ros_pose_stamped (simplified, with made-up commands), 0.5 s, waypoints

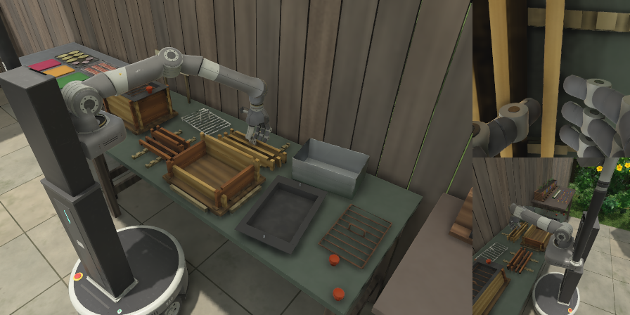R 662 -389 69, 0 0 -100, 99 -12 0, 22, tips 0 -24 176, 30 21 178, 0 22 178, -30 21 178. Base. Camera -533 -1165 1016, 64 49 -59, 58 -81 -4
pose: {position: {x: 0.6619, y: -0.3888, z: 0.0686}, orientation: {x: -0.747, y: -0.665, z: -0.001, w: 0.001}}
gripper: {position: 0.0218}
thumb: {thumb_x: 0.0000, thumb_y: -0.0236, thumb_z: 0.1763}
index: {index_x: 0.0303, index_y: 0.0212, index_z: 0.1782}
middle: {middle_x: 0.0000, middle_y: 0.0216, middle_z: 0.1783}
ring: {ring_x: -0.0303, ring_y: 0.0214, ring_z: 0.1785}
base: {forward: 0.0000, left: 0.0000, turn_left: 0.000}

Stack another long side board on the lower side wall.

pose: {position: {x: 0.6620, y: -0.3889, z: 0.0684}, orientation: {x: -0.747, y: -0.665, z: -0.001, w: 0.000}}
gripper: {position: 0.0089}
thumb: {thumb_x: 0.0000, thumb_y: -0.0204, thumb_z: 0.1753}
index: {index_x: 0.0303, index_y: 0.0135, index_z: 0.1782}
middle: {middle_x: 0.0000, middle_y: 0.0123, middle_z: 0.1784}
ring: {ring_x: -0.0303, ring_y: 0.0120, ring_z: 0.1786}
